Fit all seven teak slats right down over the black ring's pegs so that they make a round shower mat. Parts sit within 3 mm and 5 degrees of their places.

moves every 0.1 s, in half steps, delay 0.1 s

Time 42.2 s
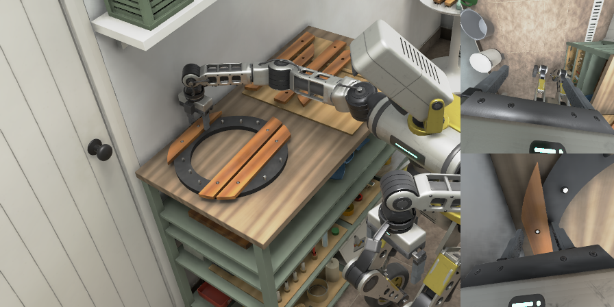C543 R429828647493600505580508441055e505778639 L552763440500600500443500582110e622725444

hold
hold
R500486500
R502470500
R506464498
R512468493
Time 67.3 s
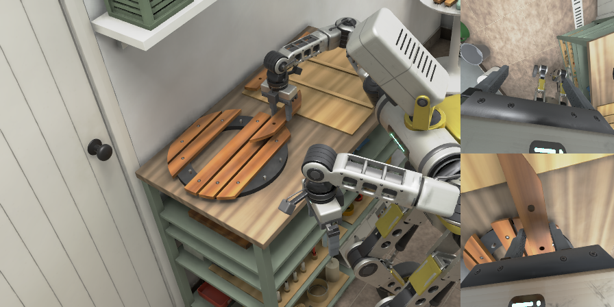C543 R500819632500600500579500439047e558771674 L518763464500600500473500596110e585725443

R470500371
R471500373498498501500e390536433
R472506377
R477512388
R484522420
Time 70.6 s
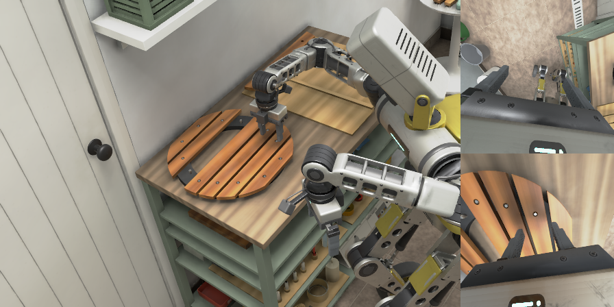C543 R492819616500600500580500440055e540779667 L518763464500600500473500596110e585725443

R509500629
R509500629500502500500e576472524
R509500629
R507500630
R509500629
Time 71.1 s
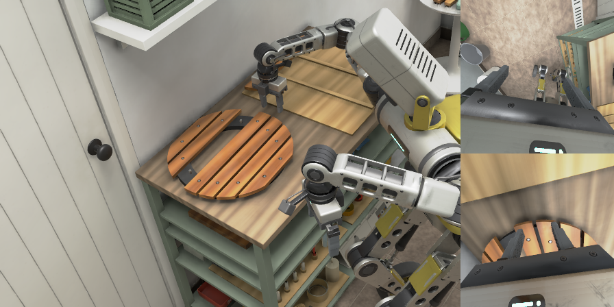C543 R494818651500600500579500438055e562770675 L518763464500600500473500596110e585725443

R509500629
R509500629500502500500
R509500629
R506500628
R506500628503500501500
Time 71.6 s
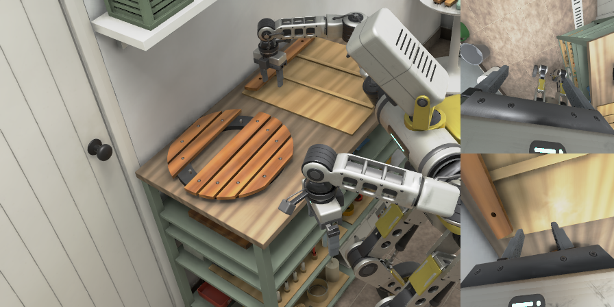C543 R497818687500600499578499438055e568767676 L518763464500600500473500596110e585725443

R505502627
R505510605
R502520584
R503524566502500499500
R501532541
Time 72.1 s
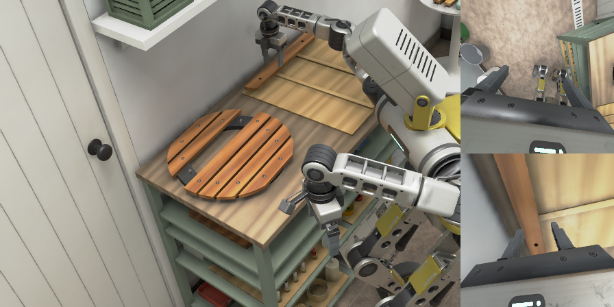C543 R499820717500600499578500437055e555772674 L518763464500600500473500596110e585725443

R498532521
R496520506
hold
hold
hold
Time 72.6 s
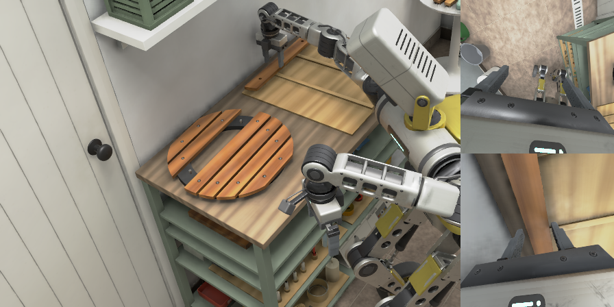C543 R499826723500600500578500437055e548776671 L518763464500600500473500596110e585725443

hold
R499508498
R501516497
R502516499
R500510500
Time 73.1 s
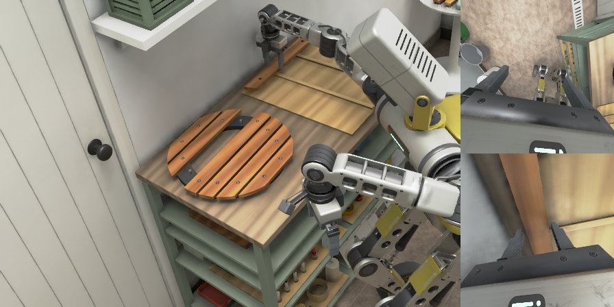C543 R499828723500600500578500437055e549776672 L518763464500600500473500596110e585725443

hold
hold
R500500500500500500460
R500500500500500500460
R500500500500500500460
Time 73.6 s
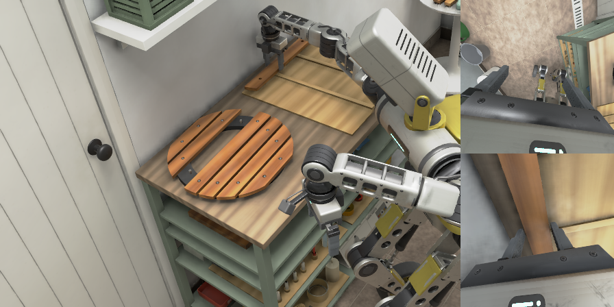C543 R499829723500600500578500437047e549776672 L518763464500600500473500596110e585725443

R500500500500500500490
R500500500500500500490
R500500500500500500490
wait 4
R499484498
R499466494500502500500
R501454473500508500500
R504452448500514500500
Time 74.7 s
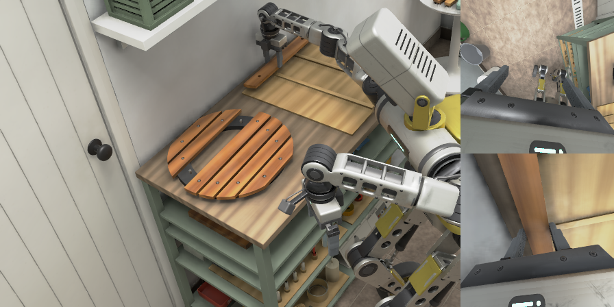C543 R499824722500600500577500436047e550775672 L518763464500600500473500596110e585725443

R506466423500532500500e572470521
R507484405499554498500e567472512
R507498401497568499500e560476507
R506500408498574501500
R503498413498576501500
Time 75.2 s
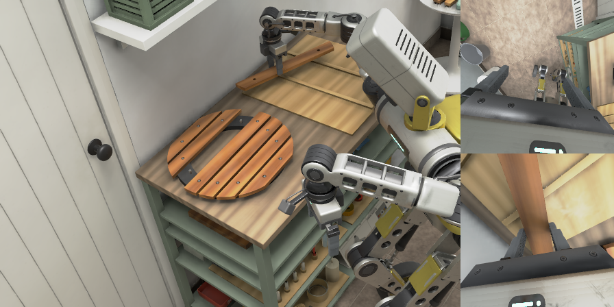C543 R500819700500600500542500409047e567767676 L518763464500600500473500596110e585725443

R502500416499578498500
R496500417499578498500
R492500416500576500500
R484498418500576500500
R478498420498576501500
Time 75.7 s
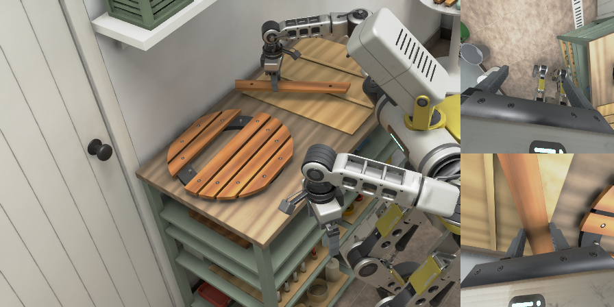C543 R499819677500600500471500404047e572764676 L518763464500600500473500596110e585725443

R469500424498576501500e462522499
R463500427499578498500
R456500430499578498500
R450500435500576500500
R443498440498576501500
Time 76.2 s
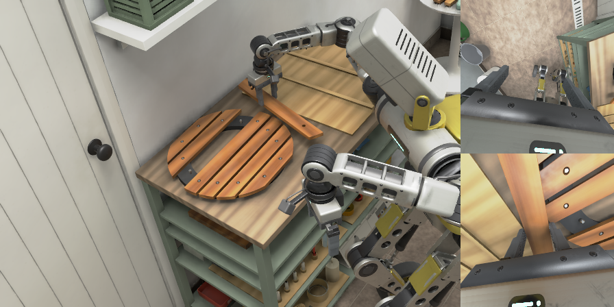C543 R489819657500600500415500448047e561769675 L518763464500600500473500596110e585725443

R438498444498578501500
R435500447500578500500
R433500451500576500500
R432500454498576501500
R427498453498574501500
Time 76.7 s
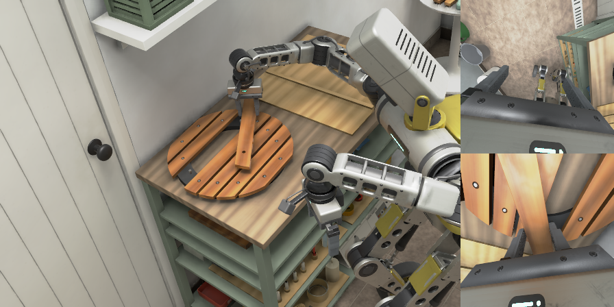C543 R472819643500600500402500518047e540780667 L518763464500600500473500596110e585725443

R420502448500564500500e423516438
R416510443500550500500e423510429
R435518456501530502500e442506442
R463526475501512502500e470506467
R483518492
